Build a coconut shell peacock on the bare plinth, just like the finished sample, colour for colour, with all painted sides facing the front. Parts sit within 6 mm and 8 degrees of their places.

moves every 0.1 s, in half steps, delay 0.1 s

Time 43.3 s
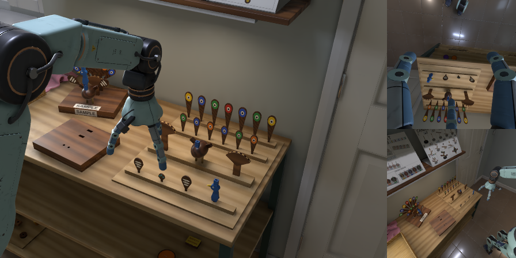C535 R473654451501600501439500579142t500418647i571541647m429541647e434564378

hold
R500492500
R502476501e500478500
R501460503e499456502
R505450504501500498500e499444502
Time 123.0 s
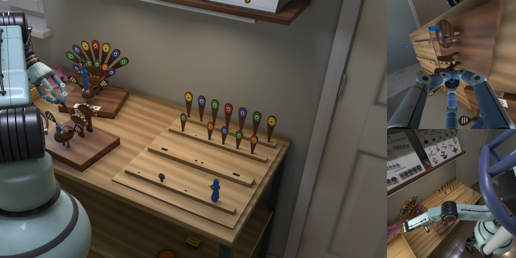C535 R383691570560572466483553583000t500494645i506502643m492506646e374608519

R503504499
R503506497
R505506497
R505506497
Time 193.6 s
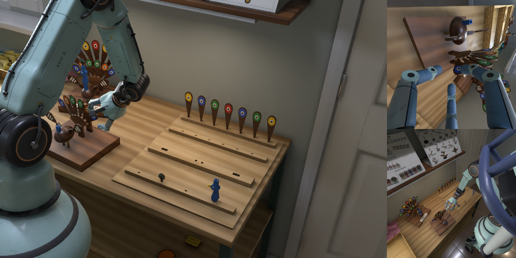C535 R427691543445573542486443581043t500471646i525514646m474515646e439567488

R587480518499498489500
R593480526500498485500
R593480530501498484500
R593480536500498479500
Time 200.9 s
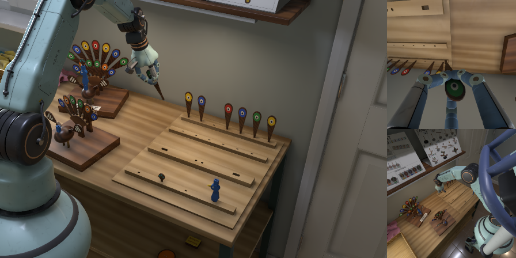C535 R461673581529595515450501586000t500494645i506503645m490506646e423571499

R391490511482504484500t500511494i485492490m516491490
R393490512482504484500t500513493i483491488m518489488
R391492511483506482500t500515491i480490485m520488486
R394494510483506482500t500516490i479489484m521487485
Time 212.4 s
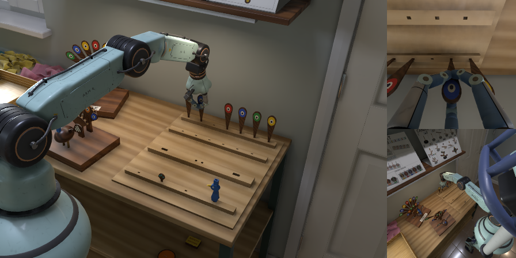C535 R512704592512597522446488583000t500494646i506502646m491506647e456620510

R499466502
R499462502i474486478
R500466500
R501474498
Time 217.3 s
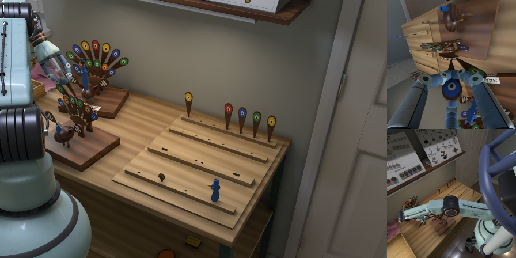C535 R387676580553580472471548583000t500494646i506502646m492506646e379601519

R504508501
R503506499
R503506499
R503504499
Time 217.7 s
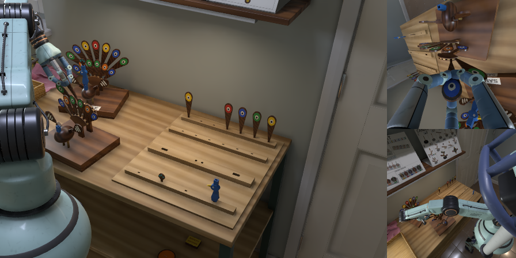C535 R388678580553580472472547583000t500494646i506502646m492506646e380602519

R503504499
R503504497
R503506497
R505506497
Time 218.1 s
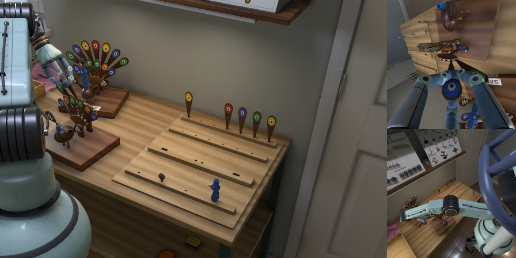C535 R389679580553580472472547583000t500494646i506502646m492506646e380601519

R505508497
R505508497
R505508497
R506508496
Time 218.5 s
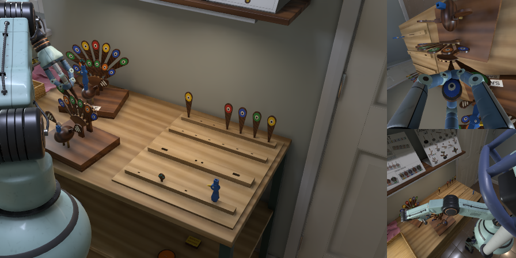C535 R390681579553580472472547583000t500494646i506501646m492506646e381601519

R503506497
R503504499
hold
hold
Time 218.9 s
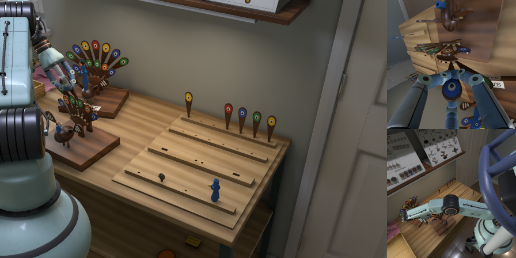C535 R391682579553580472472547584000t500494646i506501646m492506646e381600519

hold
Rt500511494i486493490m516490490
Rt500500499i499500500m501500500
Rt500498500i502501500m498501500
R500498500t500496500i503502500m497502500
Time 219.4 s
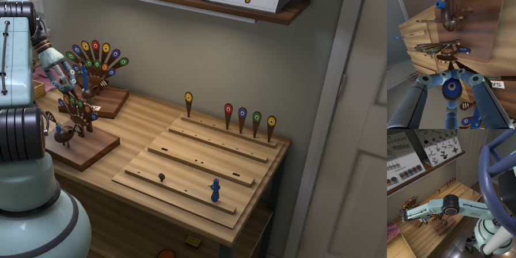C535 R390682579553580472472547583002t500492646i507502646m491507647e381600519

R499496497t500491500i509506500m492504499
R499492497t500482500i517511500m481510498
R500482500t500483501i516511501m485508500
R499468502m491504500
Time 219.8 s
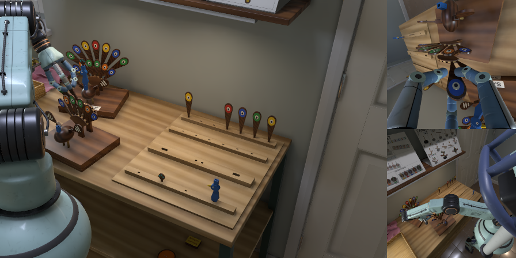C535 R390680578553580472472547583034t500476646i521511646m476514646e381599518

R499454502t500495500
R499444502
R501448503
R510452501
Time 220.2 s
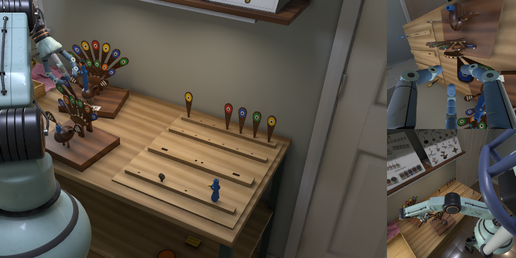C535 R390669579553581473472547584043t500471646i526514647m474515646e382595516

R529458501502500501500
R550460501503500503500
R573478507504498506500
R591498512508496507500
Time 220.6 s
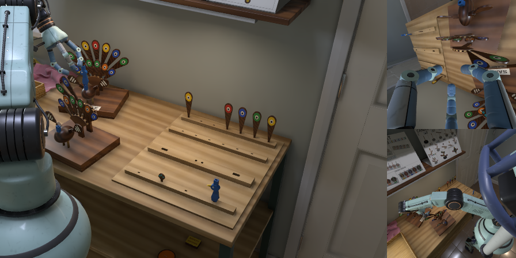C535 R401661580551582475470544584043t500471646i526515647m474515646e388588514

R596518516511496510500
R598530517513494513500
R598536517515494513500
R595538518517494514500
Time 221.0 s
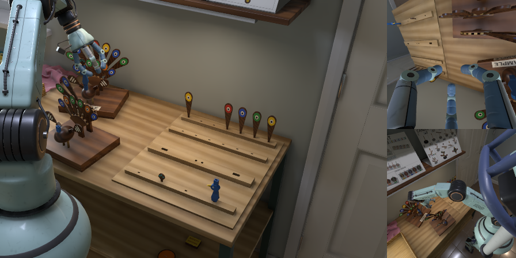C535 R422667584544588484464534587043t500471646i526515647m474515646e400583512

R595540518516492516500
R595538518516492516500
R595534518517494514500
R599534519517494514500
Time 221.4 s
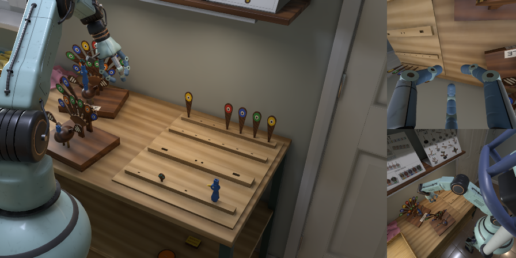C535 R442675588535594497456519588043t500471646i526515647m474515646e413582511

R599532519516492516500
R599526517516492516500
R599522517517494514500
R603516519517494514500
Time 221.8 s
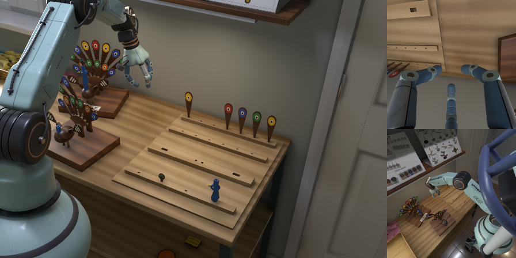C535 R464681592524597509450504587043t500471646i526515647m474515646e427586511

R602514516515494513500
R604510517515494511500
R602508516511494510500
R598508515508496507500
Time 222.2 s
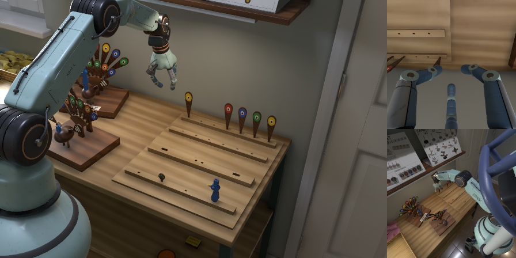C535 R486684596514597519447492584043t500471646i526515647m474515646e441595511

R582514514507498504500
R560518511
R532518506
R512516502
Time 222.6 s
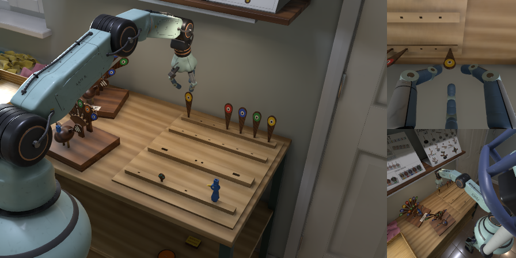C535 R499687598512597522446488583043t500471646i526515647m474515646e448606512

R502510501
R500506500
hold
hold
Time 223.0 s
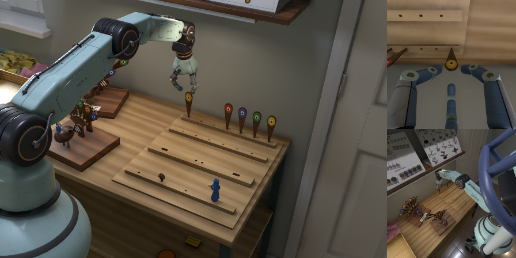C535 R500689598512597522446488583043t500471646i526515647m474515646e449609512

hold
R500508500t500504500i495497499m504498500
R499516502
R501526503499500502500t500504500i495497500
R502532501t500504500i496498500m504498500
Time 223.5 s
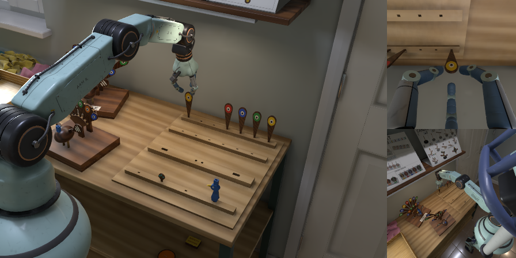C535 R500691599512597522446488583036t500474646i522512646m477513646e449610512

R501536498t500504500i496498500m504498500
R500534500t500504500i496498500
R500534500t500504500i496498500m504498500
R500534500t500504500i496498500m504498500
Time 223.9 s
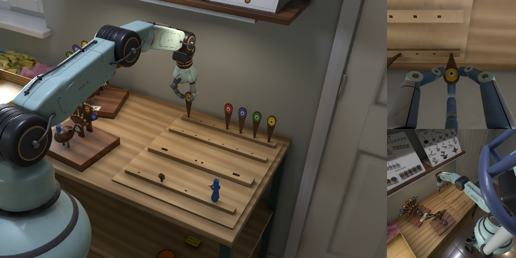C535 R500699599512597522446488583027t500479646i518510646m481511646e450614513

R500528500t500504500i496498500m504498500
R500524500t500504500i496498500m504498500
R500516500t500504500i496498500m504498500
R500510500t500504500i496497500m504498500
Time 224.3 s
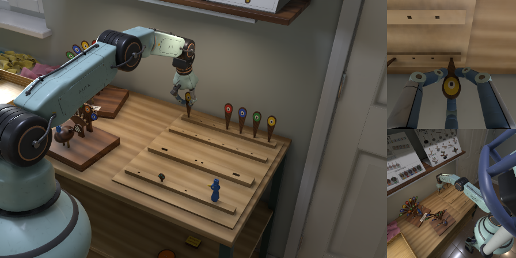C535 R500704599512597522446488583017t500484646i514508647m485509646e450618514

Rt500504500i496497500m504497500
R500502500t500504500i496497500m504497500
Rt500504500i495498500m504497500
Rt500504500i495498500m501500500
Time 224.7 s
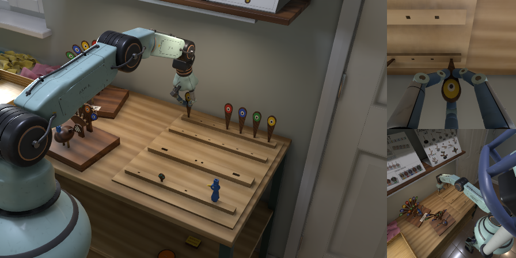C535 R500705599512597522446488583007t500489646i509505647m489506647e450619514

Rt500505500i495498499m500500499
Rt500505500i495498499m500500499
Ri498499499m502499499
Rt500508495i488493492m514492493
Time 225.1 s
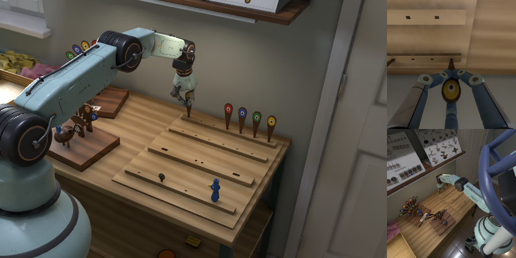C535 R500705599512597522446488583004t500492647i507504648m487507647e450619514

R500496500t500516489i478487483m524486484
R500490500t500521485i471483475m530483477
R500482500
R500474500
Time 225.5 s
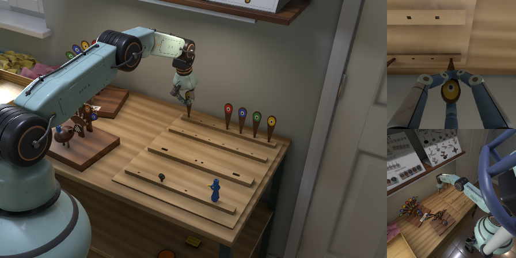C535 R500704599512597522446488583000t500494645i506503646m490505646e450618514

R502466501
R500462500
R500466500
R500474500
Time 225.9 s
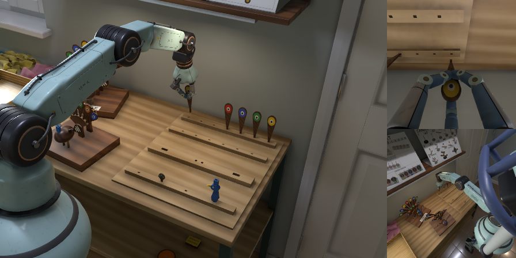C535 R500697599512597522446488583000t500494645i505503646m490505646e450614513

R500488500
hold
hold
R498484499
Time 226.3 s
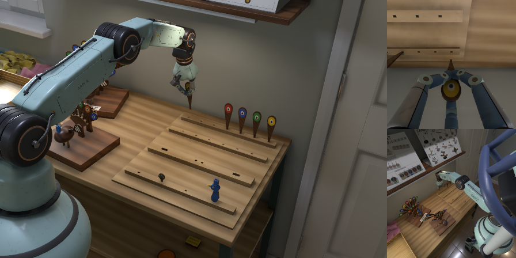C535 R500694599512597522446488583000t500494645i505503646m490505646e449612513

R492468498
R473462491
R452464487
R428468481
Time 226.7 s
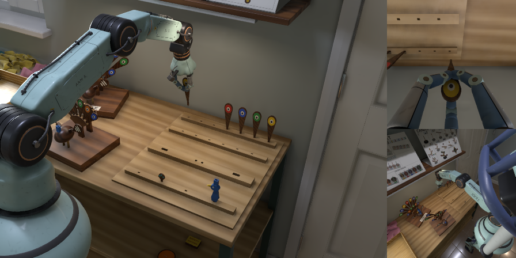C535 R494687597512597522446488583000t500494645i505503646m490505646e446602511

R411474476
R404476473498500499500
R402478472496500499500
R401478474494502498500
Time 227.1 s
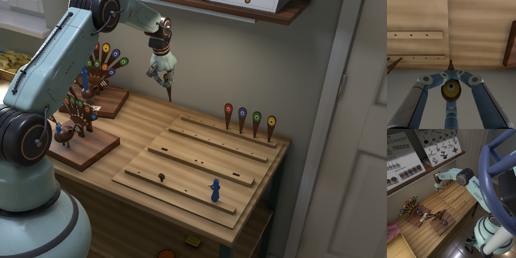C535 R474682592513597522446489583000t500494645i505503646m490505646e435584506

R400476476490502497500
R402476479487502494500
R403474481485502493500
R404472484483504493500
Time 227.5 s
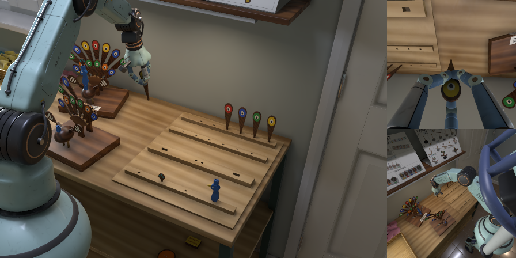C535 R453677586517598514447497585000t500494645i505503646m490505646e423575504

R402470483483504493500
R402468483483504493500
R402468485485502493500
R403466488486502491500
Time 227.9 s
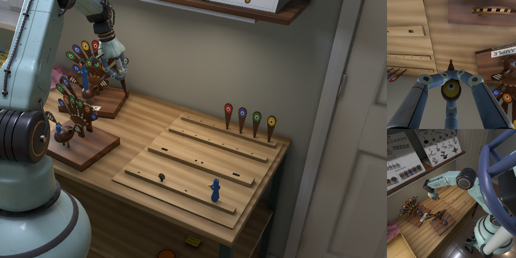C535 R432670583523597503450510586000t500494645i505503646m490505646e411572503

R403468488484504491500
R403470488483504493500
R403476488485504493500
R409488483489502494500
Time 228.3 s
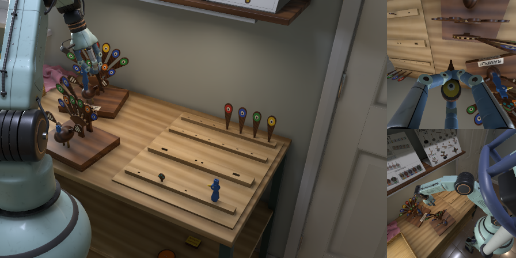C535 R413664580529596493453521586000t500494645i505503646m490505646e403572504

R414502479490502497500
R437520480494502498500
R459534483
R481530488
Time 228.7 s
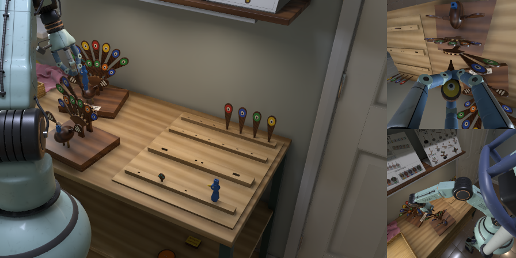C535 R396667575532594487455527585000t500494645i505503646m490505646e393574505

R496520492
R501512496
hold
hold
